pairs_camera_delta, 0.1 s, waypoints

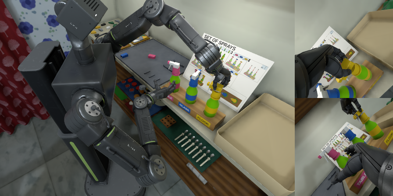R 90 -85 904, 18 -70 69, 98 10 -15, 81, tips 13 -11 103, 18 89 104, 3 89 105, -10 90 102, -23 85 87. L 318 -53 762, 5 70 71, -90 34 -28, 27, tips 13 -17 104, 19 -60 105, 5 -53 106, -8 -35 48, -18 -35 43. Base. Camera 1569, -4 -70 -71

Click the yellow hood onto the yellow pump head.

R: position x=+0 y=+0 z=+0 rotation rx=-0.2 ry=-0.3 rz=-0.2 thumb thumb_x=+0 thumb_y=+0 thumb_z=+0 index index_x=+0 index_y=+1 index_z=+0 middle middle_x=+0 middle_y=+0 middle_z=+0 ring ring_x=+0 ring_y=+1 ring_z=+0 little little_x=-1 little_y=+1 little_z=-1 | L: position x=+0 y=+2 z=+2 rotation rx=+0.3 ry=+0.1 rz=-0.5 grip=-14 thumb thumb_x=+2 thumb_y=-26 thumb_z=-8 index index_x=-1 index_y=+12 index_z=-3 middle middle_x=+0 middle_y=+16 middle_z=-7 ring ring_x=+0 ring_y=+0 ring_z=+0 little little_x=+1 little_y=+1 little_z=+1 | base forward=+0 left=+0 turn_left=+0.0
